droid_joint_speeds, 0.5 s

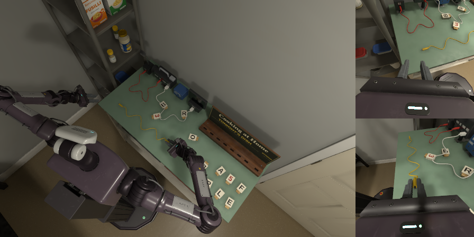R joints 37 79 -67 120 -29 17 -134, 398 -140 114, 19 80 -58, 97 -23 0, 11. L joints 10 117 -66 118 13 15 -103, 395 425 129, 63 -34 -70, -51 -86 -3, 30. Torso joints 799. Base. Camera 58 -383 1389, 36 20 -91, 52 -85 2

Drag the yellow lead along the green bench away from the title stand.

[-0.17, -0.06, -0.13, -0.32, 0.13, 0.15, -0.31, 1.00, 0.00, 0.00, 0.00, 0.00, 0.00, 0.00, 0.00, 0.73, 0.000, 0.000, 0.000, 0.000]
